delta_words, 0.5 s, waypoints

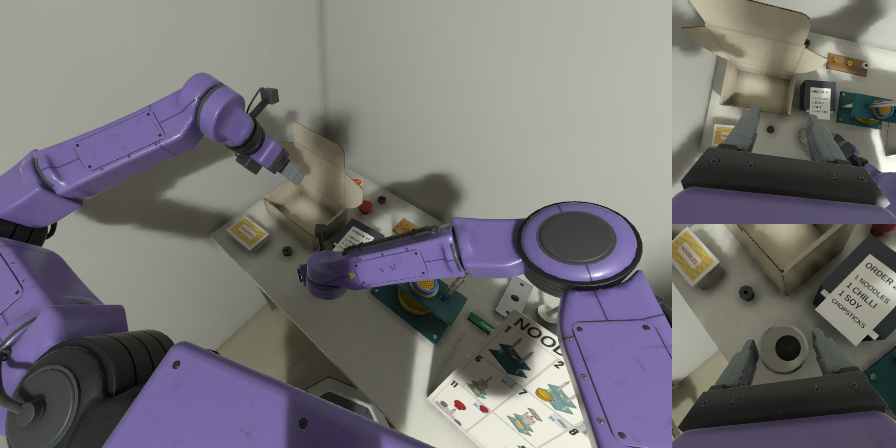R -48 597 320, -16 84 52, 95 -1 31, 76. L -112 370 441, 34 87 37, 74 0 -67, 64. Base. Camera 693, 0 79 62, 100 0 0

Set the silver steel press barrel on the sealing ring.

R left 1 down 2 close 40 L right 0 tipaway 0 B500500500
